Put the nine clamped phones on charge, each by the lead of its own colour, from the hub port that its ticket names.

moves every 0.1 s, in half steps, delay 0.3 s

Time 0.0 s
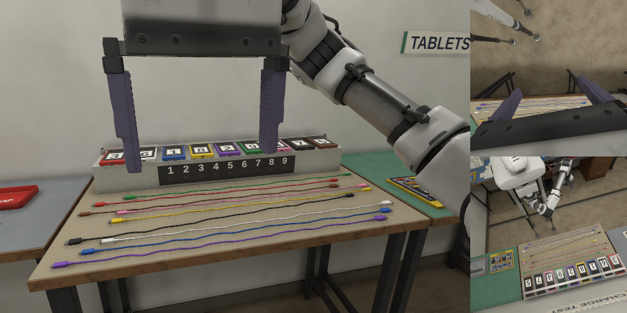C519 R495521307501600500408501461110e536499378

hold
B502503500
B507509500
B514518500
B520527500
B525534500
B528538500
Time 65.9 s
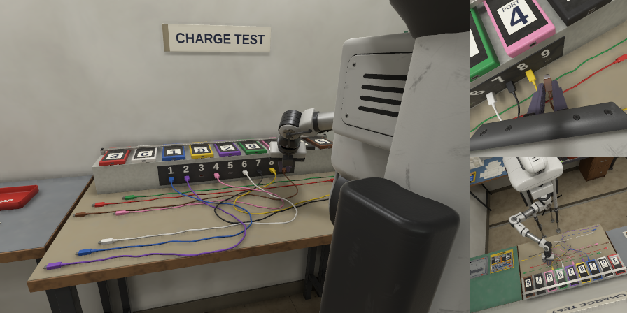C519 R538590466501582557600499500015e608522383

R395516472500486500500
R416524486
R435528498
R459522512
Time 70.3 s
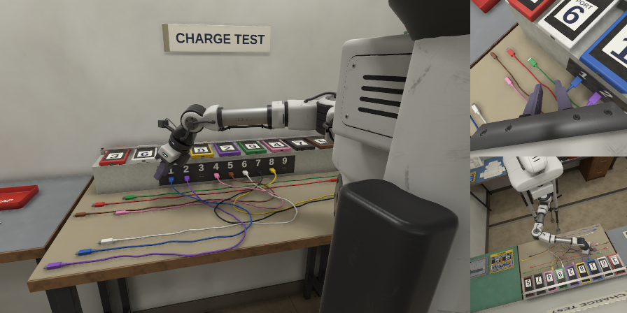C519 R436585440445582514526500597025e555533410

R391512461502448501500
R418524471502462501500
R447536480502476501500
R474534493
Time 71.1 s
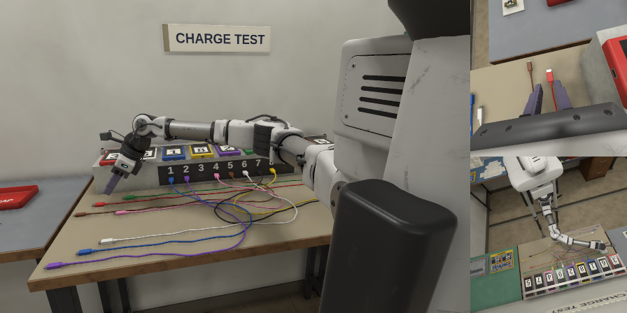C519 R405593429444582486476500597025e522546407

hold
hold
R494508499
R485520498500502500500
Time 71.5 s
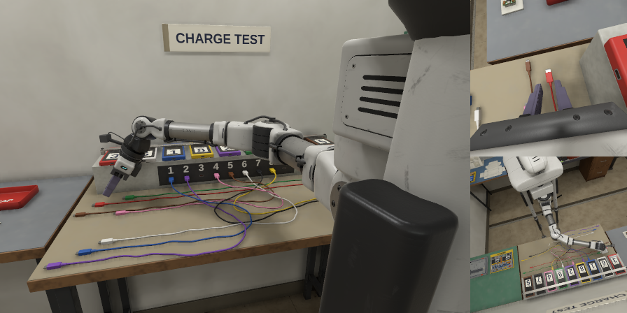C519 R405594429444582486476501597025e522546407

R475532495
R473538494500502500500
R479534497
R488526498
R496514500
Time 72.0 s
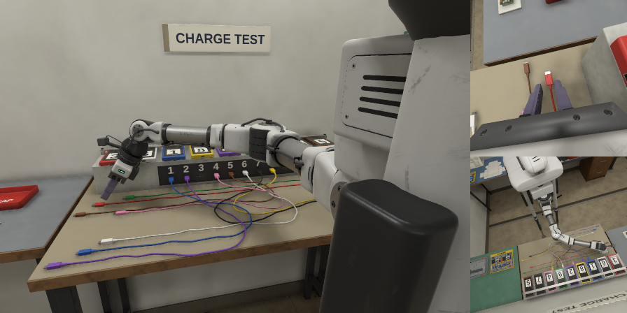C519 R401598429444582486477501597025e518549406

hold
hold
R500498500500500500475
hold
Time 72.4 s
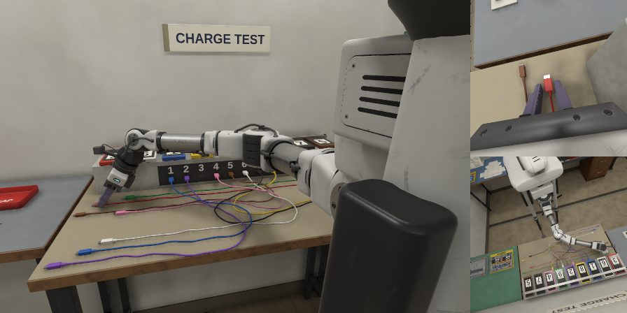C519 R399603428444582486477501597025e516550405

R500500500
hold
hold
hold
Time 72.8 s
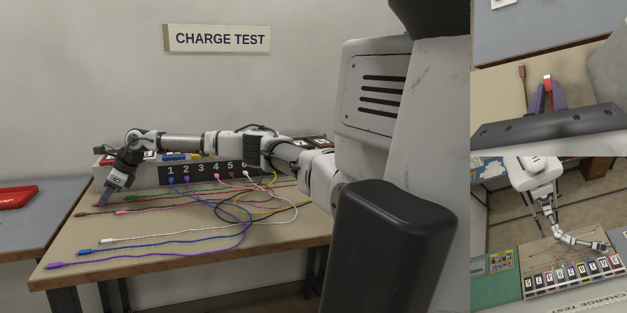C519 R399603428444582486477501597015e516550405

R502486501
R506470501500504500500
R527454508500520500500
R550454514500536500500
R570458523499548502500
R581470524500554500500
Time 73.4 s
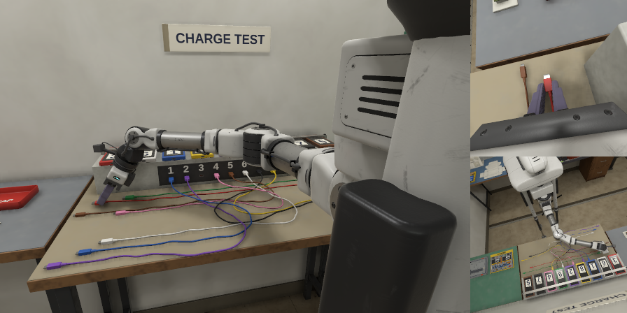C519 R400599429444582488479501598015e519547406

R586478527500558500500
R587484525498560499500
R587490525497560501500
R587494525498560499500
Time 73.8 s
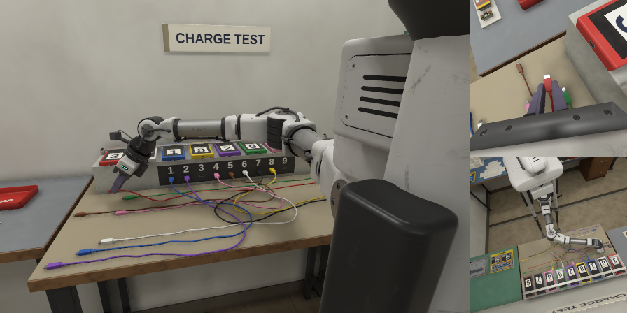C519 R414591433443582508514500599015e537535410

R588498526498560499500
R588498526500560500500
R590500527500560500500
R590502527500562500500
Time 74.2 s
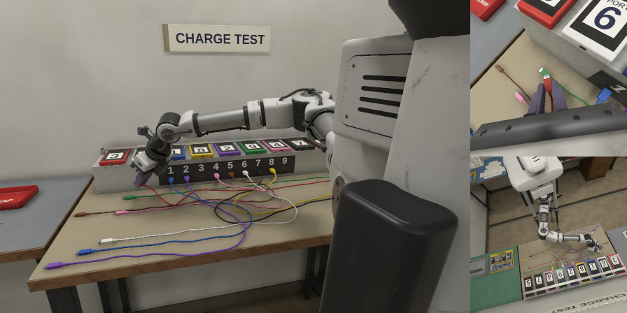C519 R432589438451582531553500585015e550526409

R591504530498562499500
R594506529498560499500
R594510529500552500500
R589516529500542500500
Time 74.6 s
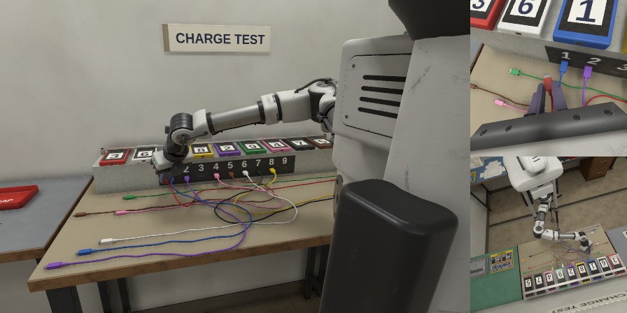C519 R450589443468581548583500555015e557522408

R573524529500526500500
R556528531
R529520530
R509510530
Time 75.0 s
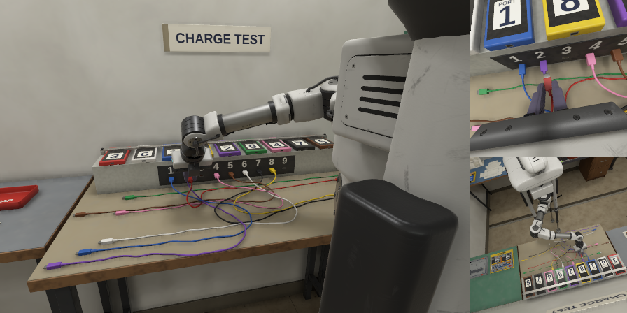C519 R469591449486582556597500524015e565522406

R497502526
R497500519e490496501
R499500511
hold
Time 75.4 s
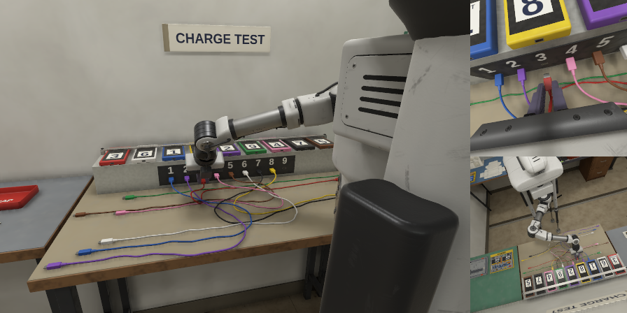C519 R474595455487582556597500522015e567524406

hold
hold
hold
R497498501498502499500
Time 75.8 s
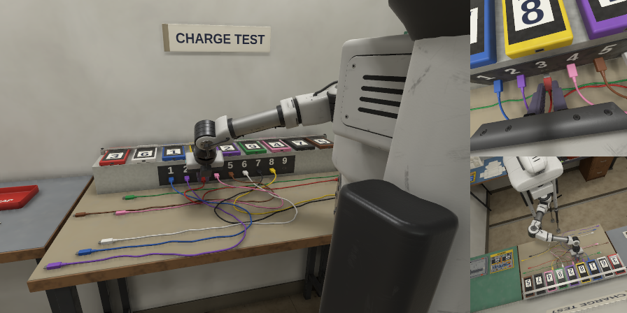C519 R474595457487582556597500523015e566523406

R495498504
R495498509499500497500
R497500514
R496500520
R494500524
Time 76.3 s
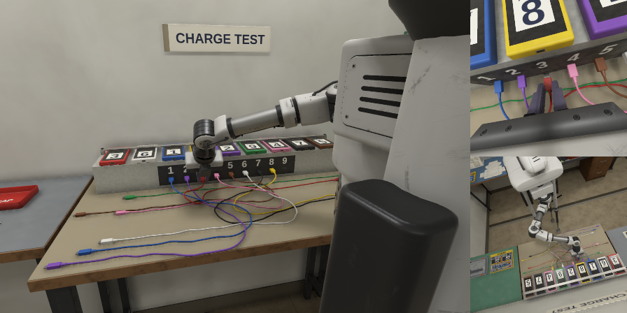C519 R473595458488582556598500522015e565523407

R494500524
R494500524504500502500
R496500516
R500502504
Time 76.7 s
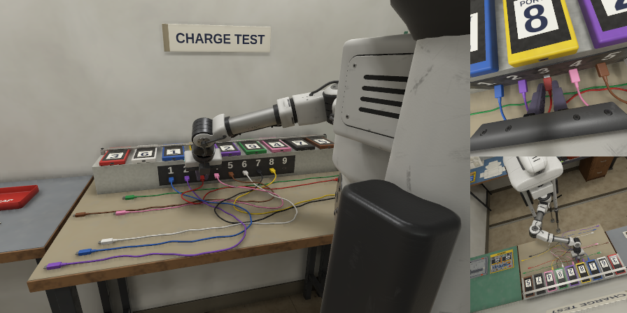C519 R473595460489583554598499522015e563524407

hold
hold
R499500502500500500519
R500500500
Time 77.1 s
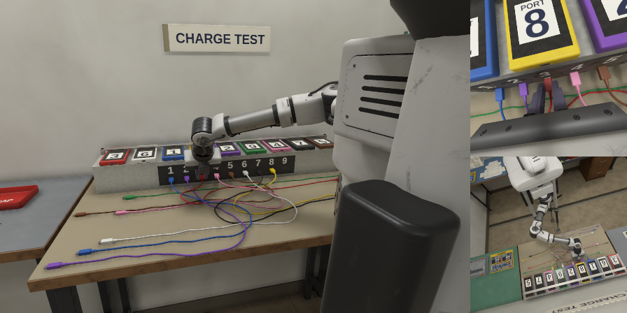C519 R472595461488582556598499522015e564524407

hold
R499498497
R500488491
R500476484500498500500
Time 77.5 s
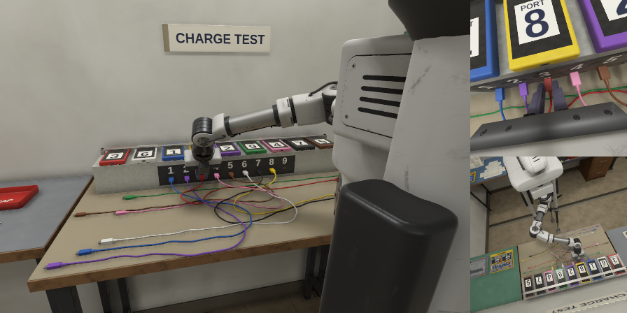C519 R472595461488582555598499522029e564524407

R488464468500486500500
R470458451500472500500
R447466448500458500500
R430480452500448500500
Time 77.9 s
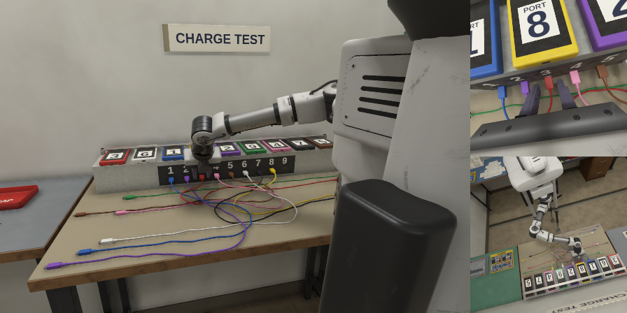C519 R472592459487582555597499523034e565522406

R420492463498442499500
R418496471500440500500
R417498477500440500500
R419500478499442502500
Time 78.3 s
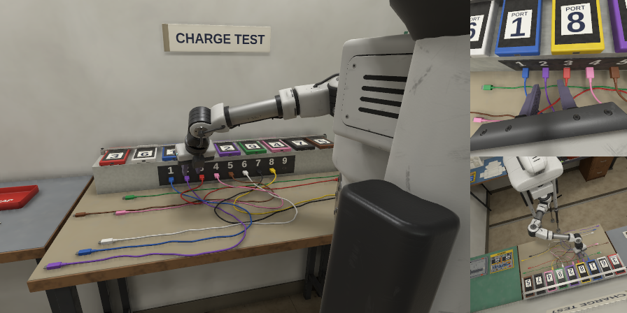C519 R461586449471582549586499552034e564520406

R419502478499442502500
R419504478499442502500
R419508478502442501500
R423514478502446501500
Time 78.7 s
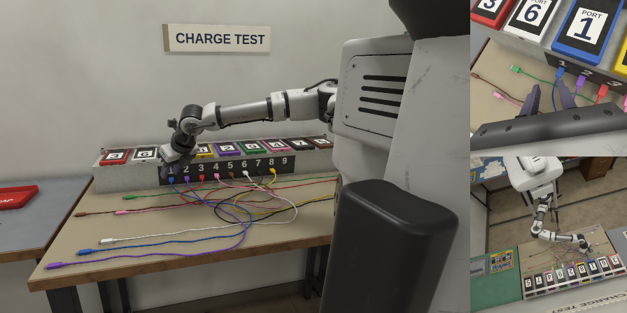C519 R444585444454583532558500582034e557526408

R439528482500458500500
R454538488500472500500
R473538494500486500500
R489526499
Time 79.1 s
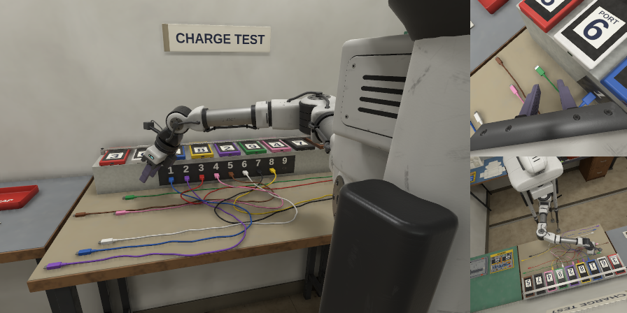C519 R428588440445582512522500597034e546535410

R497510501
R500502500502500501500
R500500500
hold
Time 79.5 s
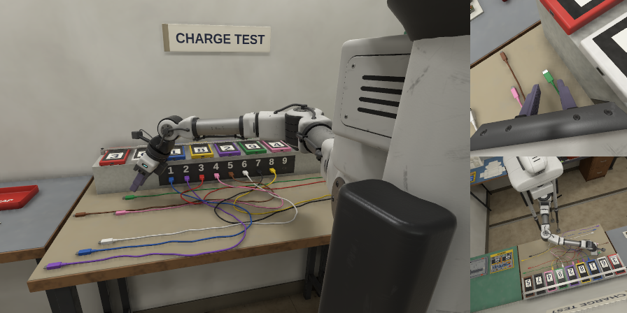C519 R423594439444582507513501599034e542539410

hold
R493510501
R483520502500502500500
R476530503
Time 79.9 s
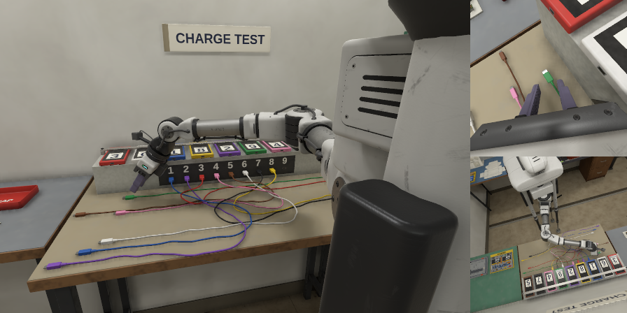C519 R423594439444582507513500599034e542539410

R473534503499504502500
R478532502
R487526502
R495512502
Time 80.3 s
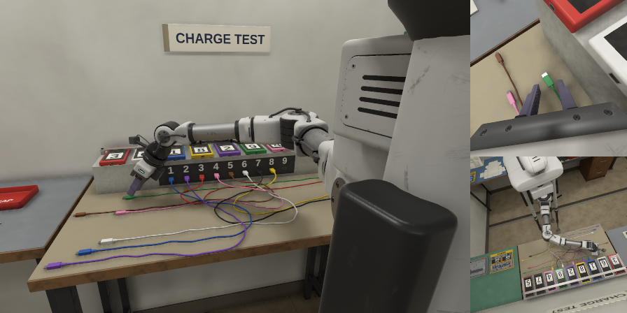C519 R419599439443582508515501599034e538542410

R499504502
hold
R500500500500500500466
hold
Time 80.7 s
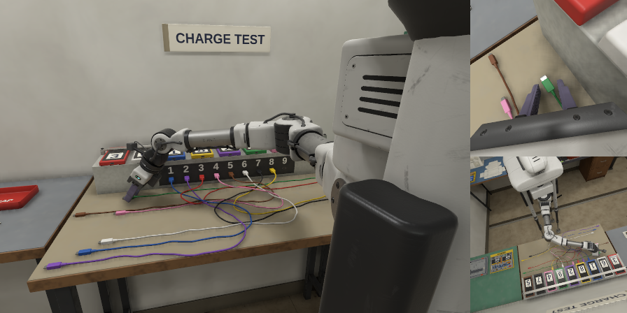C519 R417603440443582508515501599034e536544410

hold
hold
hold
hold
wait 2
